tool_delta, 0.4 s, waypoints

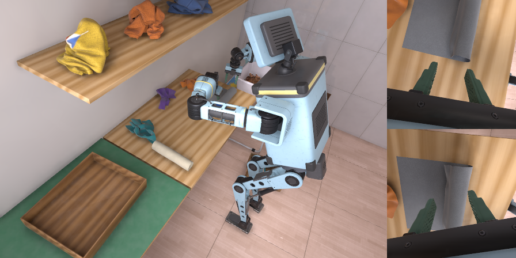R 369 1031 1570, 0 100 1, 97 0 -23, 58. L 240 1028 1374, 24 89 40, 86 0 -51, 50. Base. Camera 1149, 7 69 72, 99 -10 0

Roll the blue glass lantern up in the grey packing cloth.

R485505505503504471512 L500500500 B500500500
